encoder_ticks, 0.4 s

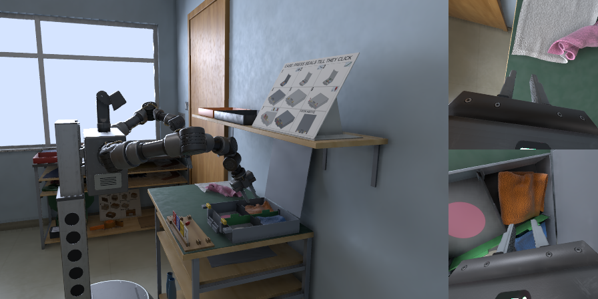R joints 112 45 -121 90 -56 -6 -130, 666 -395 890, 47 -4 -88, 88 -7 47, 33. L joints 121 32 -121 107 -62 8 -20, 567 239 919, 24 -5 -97, -6 -100 4, 30. Torso joints 615. Base. Camera -53 -1699 1381, 40 90 -17, 91 -40 1
3327,2558,666,3074,1408,1982,565,33,3424,2414,670,3269,1342,2142,1824,30,615,0,0,2048

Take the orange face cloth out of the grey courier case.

3323,2541,667,3063,1398,1988,582,33,3424,2414,669,3268,1342,2143,1823,30,615,0,0,2048
